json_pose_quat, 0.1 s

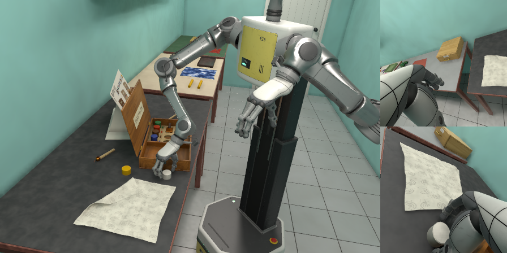R 548 -16 30, 0 0 -100, 99 11 0, 59, tips 12 13 134, 26 88 136, 7 88 136, -11 43 71. L 504 449 485, 0 0 -100, -100 0 0, 104, tips 9 10 133, 25 -112 135, 7 -113 135, -11 -113 131. Base. Camera 1078 996 868, -48 -75 -46, -86 51 6
{"right": {"position": [0.548, -0.016, 0.030], "rotation": [0.000, -0.666, -0.746, 0.002], "gripper": 0.059, "thumb": [0.012, 0.013, 0.134], "index": [0.026, 0.088, 0.136], "middle": [0.007, 0.088, 0.136], "ring": [-0.011, 0.043, 0.071]}, "left": {"position": [0.504, 0.449, 0.485], "rotation": [0.002, 0.707, -0.707, 0.000], "gripper": 0.104, "thumb": [0.009, 0.010, 0.133], "index": [0.025, -0.112, 0.135], "middle": [0.007, -0.113, 0.135], "ring": [-0.011, -0.113, 0.131]}, "base": [0.000, 0.000, 0.000]}

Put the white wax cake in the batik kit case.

{"right": {"gripper": 0.044, "thumb": [0.014, 0.022, 0.134], "index": [0.026, 0.080, 0.136], "middle": [0.007, 0.079, 0.136]}, "left": {"rotation": [0.001, 0.707, -0.707, 0.000]}}
